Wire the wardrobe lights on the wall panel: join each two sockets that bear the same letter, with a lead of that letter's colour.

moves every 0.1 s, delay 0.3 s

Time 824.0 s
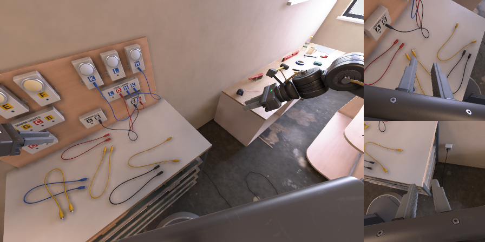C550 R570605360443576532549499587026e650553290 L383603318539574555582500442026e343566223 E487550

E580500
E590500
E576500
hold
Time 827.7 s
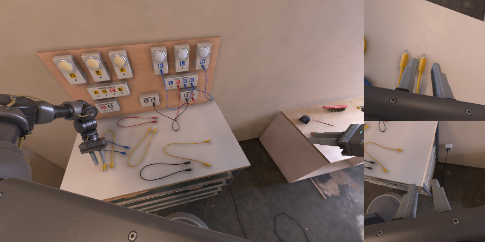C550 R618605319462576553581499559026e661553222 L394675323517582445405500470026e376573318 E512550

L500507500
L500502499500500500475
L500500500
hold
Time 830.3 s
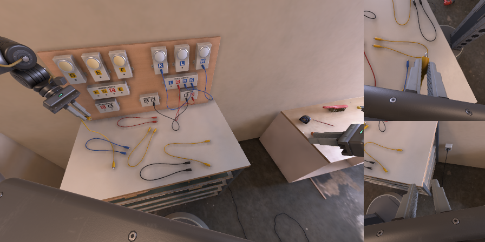C550 R618604319462576553581499559026e661553222 L402604346560577480468500405012e359539300 E512550

L505430523500477498500e500480491
L504431522500478498500e503476494
L504431521500478498500e505474495
L503430522500478498500e508471496
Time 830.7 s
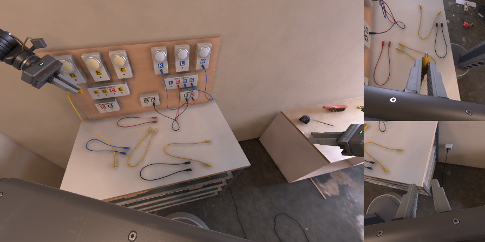C550 R618604319462576553581499559026e661553222 L404577355566575500499501400012e357532293 E512550

L503430522501478498500e511468498
L503432522501479498500e515466500
L503436520501480498500e517465500
L502450515501484498500e514470497
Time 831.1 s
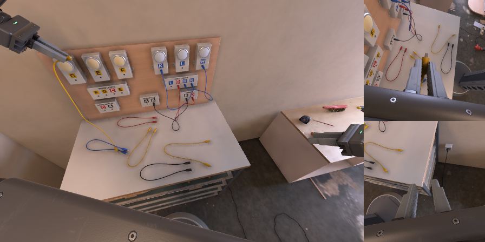C550 R618605319462576553581499559026e661553222 L405550364565573520529500404012e359522291 E512550

L501466511501489499500e510478494
L500483505
L499494502500498500500
hold
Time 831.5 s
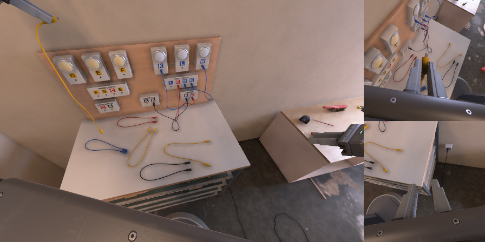C550 R618605319462576553581500559026e660553222 L406527371560571536552500414012e364508291 E512550

hold
hold
hold
hold
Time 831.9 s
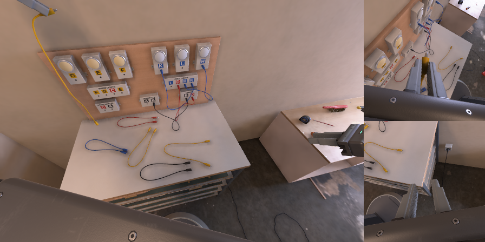C550 R618605319462576553581499559026e661553222 L406524372559571538554500416012e366505290 E512550

hold
L500500500
hold
hold
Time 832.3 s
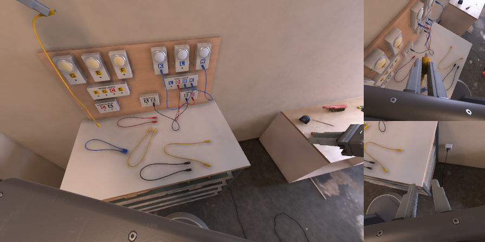C550 R618605319462576553581499559026e661553222 L406524372559571538554500416012e366505290 E512550

hold
hold
hold
hold
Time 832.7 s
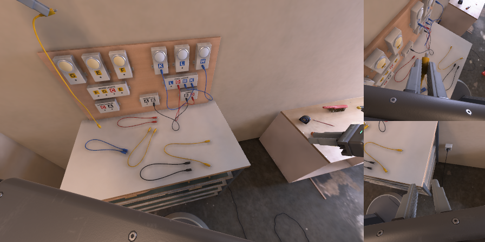C550 R618605319462576553581499559026e661553222 L406524372559571538554500416012e366505290 E512550

hold
hold
L508501491
L517502481
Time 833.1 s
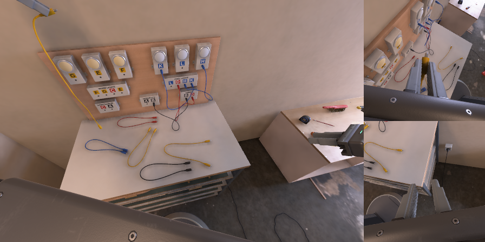C550 R618605319462576553581499559026e661553222 L406524372559571538554500416012e366505290 E512550

L529502467
L538503456
L543508451e481523483
L543516451e483523485
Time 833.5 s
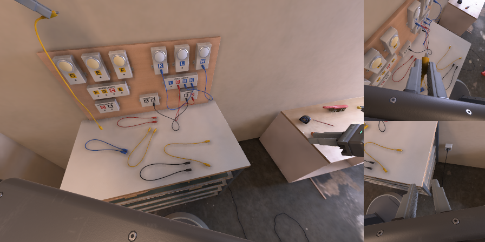C550 R618605318462576553581500559026e661553222 L410525367559571538555500416012e364507288 E512550

L536533462e484532493
L524550476
L510564492
L499567504499499499500
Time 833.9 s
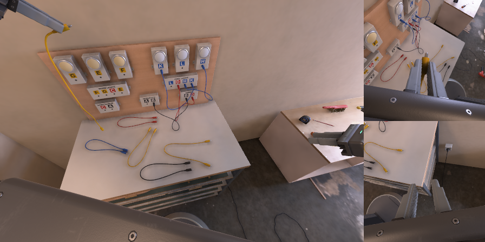C550 R618605319462576553581499559026e660553222 L428531348558571539555501416012e355519283 E512550

L491568512499495500500
L487566515499491501500
L483564519499486502500
L479563523498482503500
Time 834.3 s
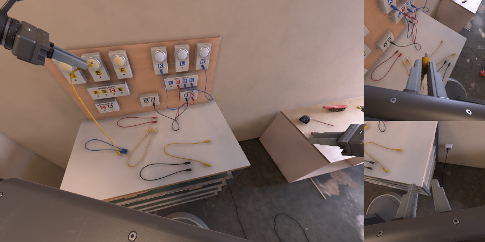C550 R618604318462576553581499559026e661553222 L430557348558571539557500418012e351535281 E512550

L474561528497477503500
L470559530497473504500
L467558532496470504500
L467556531496469503500
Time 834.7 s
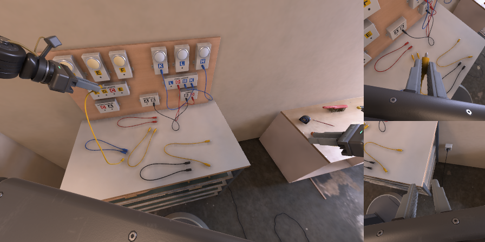C550 R618605319462576553581499559026e661553222 L423579355548574548571500429012e349543280 E512550

L467556531495469502500
L467556532495470502500
L469552537496470502500e519499540
L472548543497471501500e525498546
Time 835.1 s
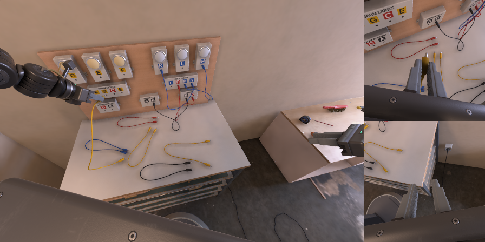C550 R618604319462576553581499559026e661553222 L411601367524578558593499462012e350545283 E512550

L477540549498474501500
L481531553499478501500
L487521544500483500500e528509539
L492513531501488500500
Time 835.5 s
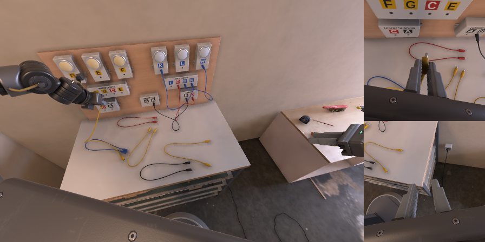C550 R618604319462576553581499559026e661553222 L399621381500582558600500500012e357544297 E512550

L496506515
hold
hold
hold
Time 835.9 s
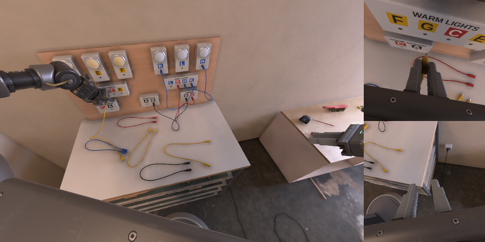C550 R618605318462576553581500559026e660553221 L394630396488582556598500521012e367546312 E512550

hold
L500500501
hold
hold
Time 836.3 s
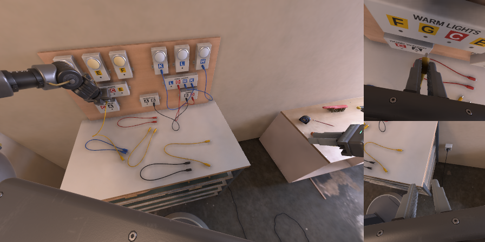C550 R618605319462576553581499559026e661553222 L394630397488582556598500522012e368547313 E512550

hold
L498499502
L497499504
L496499505499499500500
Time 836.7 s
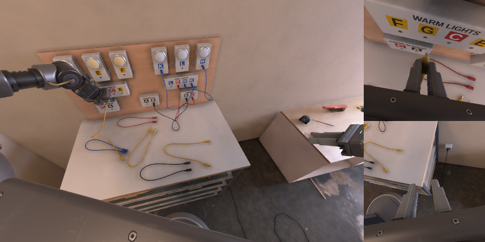C550 R618605319462576553581499559026e661553222 L394630397488582556598500522012e368547313 E512550

L497499505
L497499505
L497499505
L497500504
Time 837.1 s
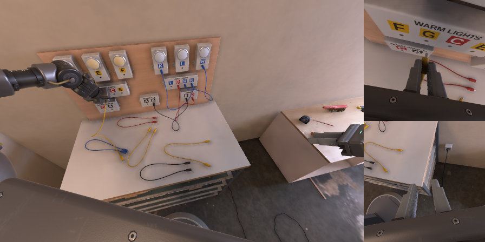C550 R618605319462576553581499559026e661553222 L393630399487582556598500522012e369547314 E512550

L497500505
L498500505
L498499506
L498499505
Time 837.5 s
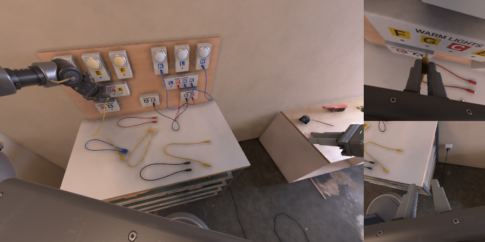C550 R618605319462576553581499559026e661553222 L392629401487582555597500522012e370547315 E512550

L498500505
L499500505
L499500506
L499499506
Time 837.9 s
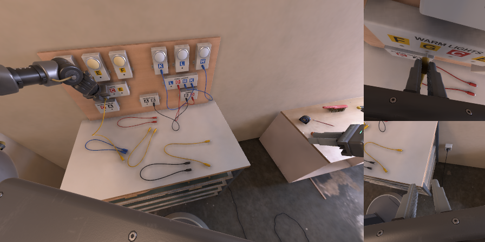C550 R618605319462576553581499559026e661553222 L391629403487582555597500522012e370547316 E512550

L499499507
L498500508
L498500510
L498500511
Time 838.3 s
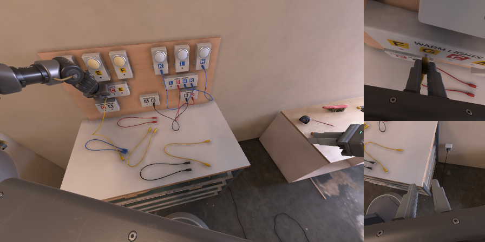C550 R618605319462576553581499559026e661553222 L391629405487583555597500522012e372547317 E512550

L498500511
L498500511
L497500514
L497500516
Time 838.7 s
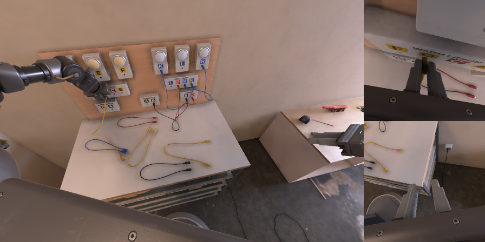C549 R618605319462576553581499559026e660553223 L390629407487583554598501522012e373547319 E512550

L499503504500500500500
L499502504502500500500
hold
L500501504
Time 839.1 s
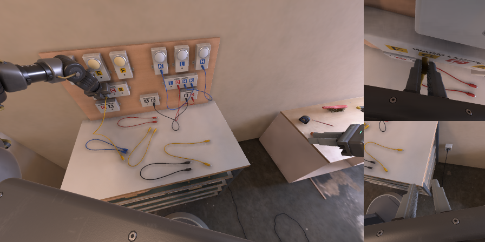C549 R618605319462575554581499559026e660553224 L390629408488584553598501522012e373547321 E512550

hold
hold
L501500501502500500500
L502499497
